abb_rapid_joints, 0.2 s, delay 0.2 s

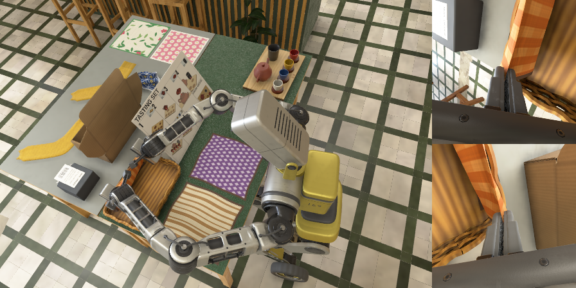R joints 110 -4 -113 54 84 -68 -18, 644 16 117, 61 -11 -78, 77 -14 62, 2. L joints 108 34 -109 68 91 -52 -64, 680 217 116, 61 -11 -78, -77 15 -62, 3. Torso joints 236. Base. Camera 75 499 1186, 21 -48 -85, -96 -26 -10
T_ROB_R: MoveAbsJ [110.1,-4.5,-112.8,54.5,83.8,-68.1,-17.5], vmax, fine, tool0;
T_ROB_R: g_MoveTo 2.3;
T_ROB_L: MoveAbsJ [108.3,34.0,-109.2,68.0,91.0,-52.4,-63.6], vmax, fine, tool0;
T_ROB_L: g_MoveTo 2.6;
Set_torso [236.1];
Set_base [0.0,0.0,0.0];

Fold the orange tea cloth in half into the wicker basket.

T_ROB_R: MoveAbsJ [110.2,-3.3,-113.2,59.3,84.4,-68.6,-14.5], vmax, fine, tool0;
T_ROB_R: g_MoveTo 0.0;
T_ROB_L: MoveAbsJ [108.2,36.4,-109.9,72.4,90.1,-53.3,-61.7], vmax, fine, tool0;
T_ROB_L: g_MoveTo 2.4;
